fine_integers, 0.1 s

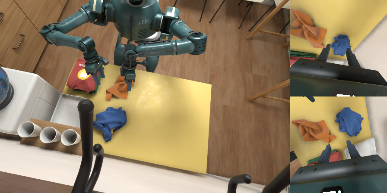R 469 -98 972, 38 25 -89, 93 -8 37, 50. L 468 58 969, 42 1 -91, 85 36 40, 51. Base. Camera 800 174 1796, -33 -1 -94, -21 98 6
46885,-9793,97190,21394,20672,6926,5024,46801,5846,96905,15669,22777,3550,5057,0,0,0

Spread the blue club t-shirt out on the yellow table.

46879,-9794,97195,21394,20671,6927,5025,46794,5847,96910,15668,22776,3552,5056,1680,2917,1
